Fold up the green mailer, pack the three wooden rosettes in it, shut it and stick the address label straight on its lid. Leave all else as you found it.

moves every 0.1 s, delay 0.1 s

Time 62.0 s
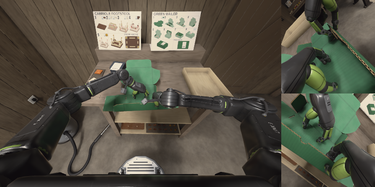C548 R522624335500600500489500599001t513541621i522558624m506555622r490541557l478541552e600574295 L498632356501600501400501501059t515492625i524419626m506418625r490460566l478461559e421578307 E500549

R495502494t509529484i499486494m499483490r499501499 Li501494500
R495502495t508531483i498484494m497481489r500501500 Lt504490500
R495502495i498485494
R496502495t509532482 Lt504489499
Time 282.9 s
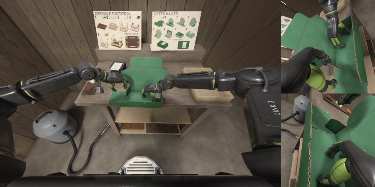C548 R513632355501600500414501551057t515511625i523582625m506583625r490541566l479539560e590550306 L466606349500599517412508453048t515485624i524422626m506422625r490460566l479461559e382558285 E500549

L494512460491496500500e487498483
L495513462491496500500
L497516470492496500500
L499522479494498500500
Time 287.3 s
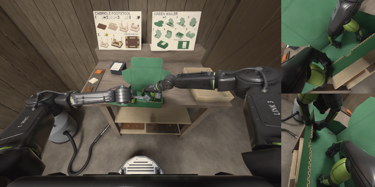C548 R513632355501600501414500551057t515511624i524583625m506583625r490541566l479539560e590550306 L487624339500600500488500401006t517461622i525439625m509442623r491458556l478458551e408575302 E500549

L501500503m501498500
Rt504500500 L500499503t500507500i500493500m501493500r500501502l500501501
Rm500501500 L499499503t499515502i500487501m499489502r499501504
L498499503t498517502i500486501l501502505
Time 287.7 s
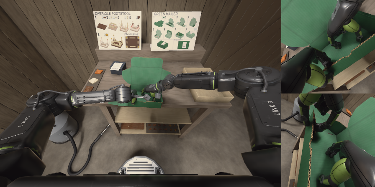C548 R513632355500600501414500550057t515511624i524583625m506583625r490541566l479539560e590550306 L487624340500600500488500401017t517467622i525434625m510436623r491458557l478459551e408575302 E500549

Rt504500501m500500501 L498499503t498510502i498490500m497494502r500501506l500501503
Rm500500501 L498499502t499503501r500501505l501501505
L499499502i499502500r500501505l500501504
L498499502t500505500i500498500m499493500r500500502l501501504
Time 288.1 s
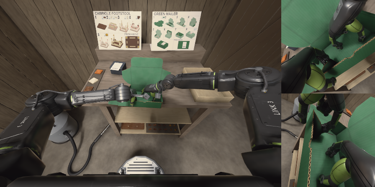C548 R513632355500600501414500551057t515511624i524583625m506583625r490541566l479539560e590550306 L486624341500600500488500401040t515479624i523421625m507428625r490460564l479461557e407574302 E500549

L492499502i501498500r500500502l500500502
L486499501m500495500
L483498500
Rm500499500 L484498500e485494493
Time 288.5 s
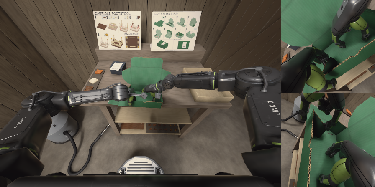C548 R513632355500600500414500551057t515511624i524583625m506583626r490541566l479539560e590550306 L482624342500600500488500401049t515484624i524419625m506422625r490460566l479461559e403574299 E500549

Rt504501500 L490499500
hold
hold
Rt504501501 L495499499500507500500
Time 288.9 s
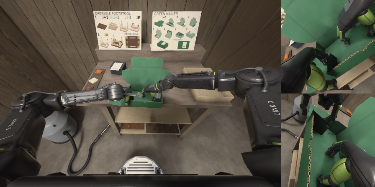C548 R513632355501600500414500551057t515511624i524583625m507583625r490541566l479539560e590550306 L478623343500600500488500401049t515484624i524419625m506422625r490460566l478461559e401572298 E500549

L489499499500513500500
Rm499499500 L486499499501515500500
L487500499500515500500
Rt504501500 L487500499500515500500i500501500
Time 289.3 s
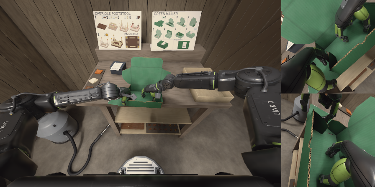C548 R513632355501600500414501551057t515511625i524583625m506583625r490541566l479539560e590550306 L474623342500600500470500405049t515484624i524419625m506422625r490460566l479461559e393570293 E500549

L486499498501514500500t500506500i500496500m500494500
L478500492507508497500t500518500i500484500m500482500
L470501486513500494500t500521500i499483501m500479500
L466501482515496493500i499487500
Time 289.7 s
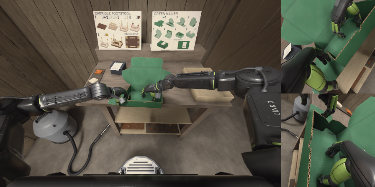C548 R513632355501600500414500550057t515511624i524583625m506582625r490541566l479539560e590550306 L465624340503600507456508411071t515496625i524409626m507410626r490460566l479461559e381569280 E500549

L465501482515496493500i500494500
L466501482515496493500
Rt504502501m501499501 L469502483514496494500
L482501489508498496500
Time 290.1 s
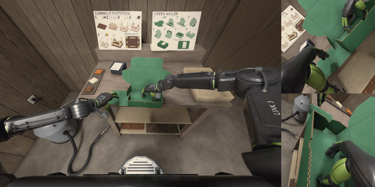C548 R513632355501600500414500551057t515511624i524583625m506582625r490541566l479539560e590550306 L451624334512595530464533413092t515507624i524399626m507400625r490460566l479461559e370568258 E500549

hold
hold
hold
R502507496t503502500 L506500513498507502500
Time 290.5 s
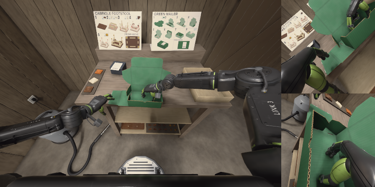C548 R513632355501600500414500551057t515511625i524583625m507582626r490541566l479539560e590550306 L448624332515593534465537414092t515507624i524399626m507400625r490460566l479461559e369568256 E500549

R501506496 L512500525496514503500e508494527
R501506494499499501500 L515498531495516504500
R501506491499498501500m500501500 L515498530495516504500
R501506489500498500500 L515498528495516503500
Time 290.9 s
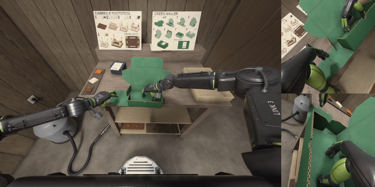C548 R513632355500600500413500550056t514511625i524583625m506582626r490541566l479539560e591550306 L453625342516595526447530420092t515507624i524399626m507400625r490460566l479461559e374564270 E500549

R501506487500498500500t505502500 L514497526495516503500
R501506487499498501500 L509497517497510502500e514475527
R501506489499498501500t507500500 L503497506e506487511
R501507492t507498500
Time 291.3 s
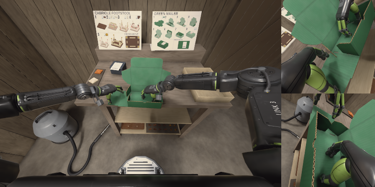C548 R513633351500600501412500547054t513514624i524583625m506583625r490541566l479539560e592550305 L457625351517597517433524430092t515507624i524399626m507400625r490460566l479461559e379555280 E500549

R501508496t508498500
Rt508497501
Rt507497501
hold
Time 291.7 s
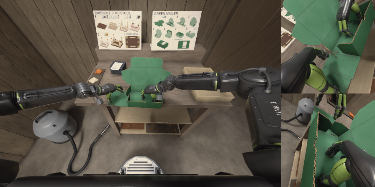C548 R513632352500600501411500546054t515513624i524583625m506582625r490541566l479539560e592550305 L457624352517597517433524430092t515507624i524399626m507400625r490460566l479461559e379555281 E500549

Rt507497501
R502509496m500501500 L502500500
R501509497 L508501510500504500500
R501510497t506497501 L515502521500507500500
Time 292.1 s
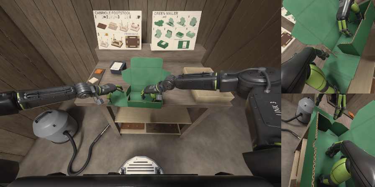C548 R513632352501600501411500546056t515512624i524583625m506582625r490541566l479539560e591550306 L458624352517597517433524430092t515507624i524399626m507400625r490460566l479461559e381554283 E500549

L521500517501506500500
L524500501
L527499492500499500500
L529499492500496500500
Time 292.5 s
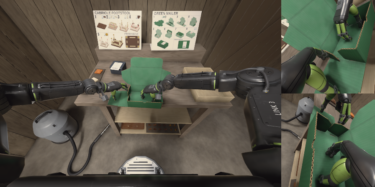C548 R512632352501600500411501546058t516510625i524583625m507582625r490541566l479539560e591550305 L467625356518597516428524435092t515507624i524399626m507400625r490460566l479461559e387555290 E500549

Rt504500500 L530500498501492499500i500500499
L530501504503489497500
Rt501504500i500497500m500498500 L526502508504487497500
Rt500509499i499495500m500496499r500500497l500500498 L521502509504486497500
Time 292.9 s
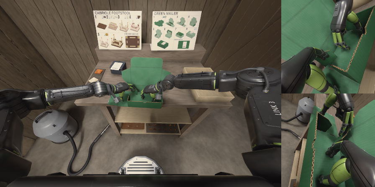C548 R512632352501600500411500546058t516510624i524583625m506583625r490541566l479539560e591550306 L479626357518596520437527427092t515507624i524400625m506400625r490460566l479461559e392569293 E500549

Rm500495499l501500497 L513501506503489498500
Rt500507500i500498500m500498500r500500497
Rt501505500i500498500r500500497l501501497 L495499498500504501500
Rt501504500i500499500m500502500 L486498494498511502500m499496499
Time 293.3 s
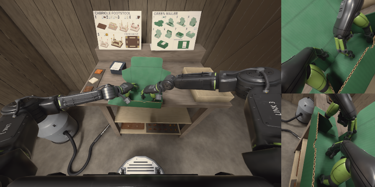C548 R512632352500600500412500547053t514512624i523581625m506579625r490541563l479539557e591550306 L483626359518595525447531421091t515507624i524400625m507401626r490460566l479461559e394573293 E500549

Rt501503500m500502500r500501498l500501498 L478497492497513503500
Rt501502500r500501500l499500500 L474496492497512503500
Rt501502501i500501501r500500501l500500501 L472497496497510502500m500499500
Rr500500502l500499502 L471498501498508501500
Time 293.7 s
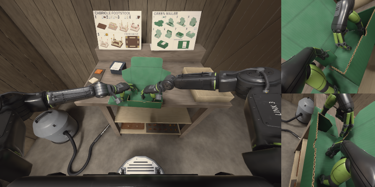C548 R512632352500600500412500547054t514511624i523580625m506581625r490541561l478540555e591550306 L474625356518597519433526431093t515507624i524400625m506398625r490460566l479461559e388561290 E500549

Rt501502501 L473497499m500501500
Rm500501501r500500502l500499502 L476496492499499500500
Ri500502500 L478497484499495500500
Rt501501500 L479497479500492501500
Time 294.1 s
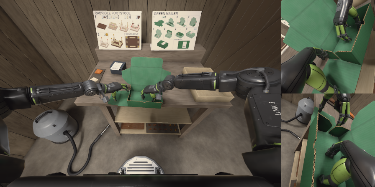C548 R512632352500600500412500547055t514511624i523580626m506581625r490541563l478539557e591550306 L462624354518597517431525432092t515507624i524400625m506399625r490460566l479461559e381556284 E500549

R502510494 L481499474502489499500
R502509490500499500500r500499501 L483502470505486497500
R502509486499498500500 L483504467507485495500
R501508484499497500500 L483503466508485495500
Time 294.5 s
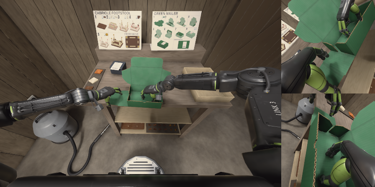C548 R512632351500600501411500546054t511513624i523581625m506582625r490540564l478539558e592550305 L454624342517595525445530422092t515507624i524400625m506399625r490460566l479461559e372565266 E500549

R501508483499497500500e501499500 L483503466508485496500
R502507484499497500500l501500501e501499500 L484503467508485496500
R502508490e501503500 L490501477506489496500
R502509497499500500500e499506501 L497500491
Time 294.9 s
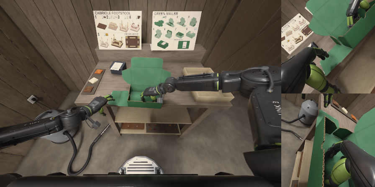C548 R512632347500600501409499542053t510514623i523582626m506582625r490540565l479539558e593549305 L447626329516591539465542416092t515507624i524400625m506399625r490460566l479461559e368567252 E500549

R502509499 L500500500501499500500
L501500501
R503509498
R503509498499501500500
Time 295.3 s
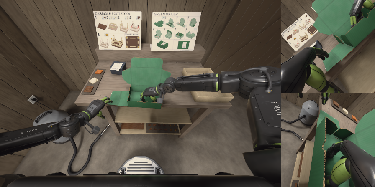C548 R511632347500600501409499542054t511513624i524581625m507581625r490540565l479539559e592549305 L446626328516590541468544416092t515507624i524400625m506399625r490460566l479461559e368568252 E500549

hold
hold
R502499498499500500500
R499491498498498500500
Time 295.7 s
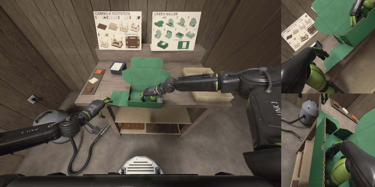C548 R512632347500600500410500543054t511513624i524581626m506581625r490540565l479539559e592549305 L446626328516590541468544416092t515507624i524400625m506399625r490460566l479461559e368568252 E500549

R492488498497493501500
R487490495495487501500t500499500m500501500r500500501l500500501
R485494492494484501500
R485495492494484502500r500500501
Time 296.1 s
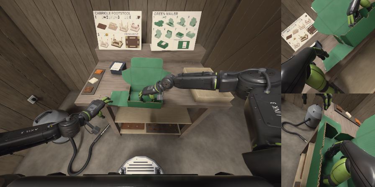C548 R507629345500600494405502530055t515512624i523582626m506582626r490540565l479539559e590554306 L446626328516590541468544416092t515507624i524400625m506399625r490460566l479461559e368568251 E500549

R487496490496488502500
R491497486497492501500
R495498482e499496501
R499499484
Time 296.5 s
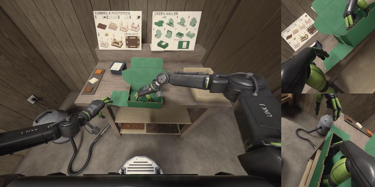C548 R502628340499599488401501514056t515511624i523582626m506583626r490540566l479539560e587555307 L446626328516590541468544416092t515507624i524400625m506399625r490460566l479461559e368568251 E500549

R506498500501502500500
R512497516501505500500i501501500
R516500519503511499500
R517501514504516499500
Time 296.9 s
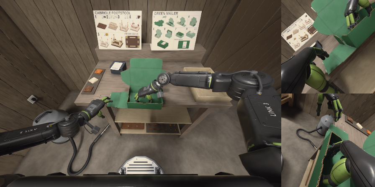C548 R505627343499599489402501519056t515511624i524582626m506583626r490540566l479539560e590554306 L446625328516590541468544416092t515507624i524400625m506399625r490460566l479461559e368567251 E500549

R516501511505517499500
R516501510505517499500e505480497
R515503509505516499500e501480499
R512505508504514499500
